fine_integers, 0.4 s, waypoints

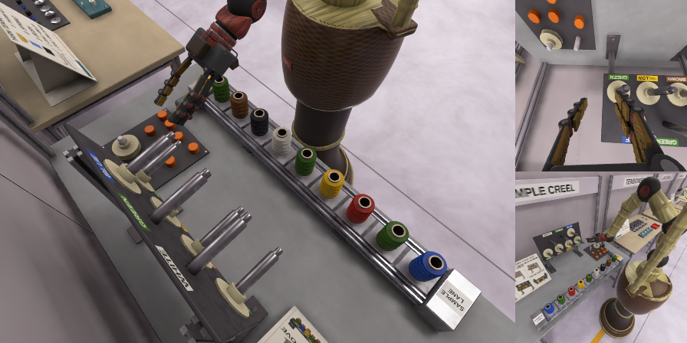R 618 207 314, 81 21 -55, -30 95 -8, 58. Base. Camera 617 723 820, -19 -47 -86, -91 41 -2
61815,20736,31430,-3795,21267,881,5811,0,0,0

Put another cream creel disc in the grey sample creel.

69275,9646,21230,-3956,25950,-82,5812,0,-7,-1
